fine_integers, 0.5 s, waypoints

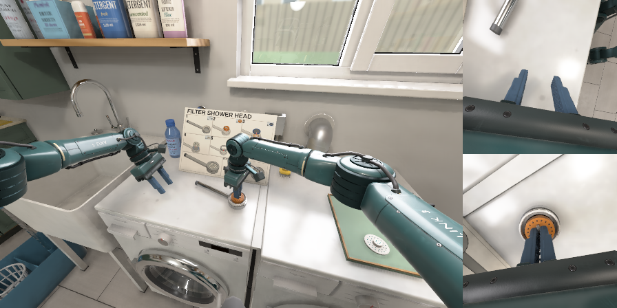R 555 -18 48, -1 0 -100, -87 48 0, 4. L 575 253 67, -11 -43 -89, -97 23 1, 40. Base. Camera 118 1 512, 84 1 -55, 1 -100 0
55470,-1839,4828,15912,-27016,-18,380,57534,25271,6712,17010,-21546,3946,3965,0,0,0

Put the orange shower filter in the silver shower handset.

55475,-1840,2902,15928,-27026,-3,0,57529,25282,6712,17010,-21544,3948,3965,0,0,0
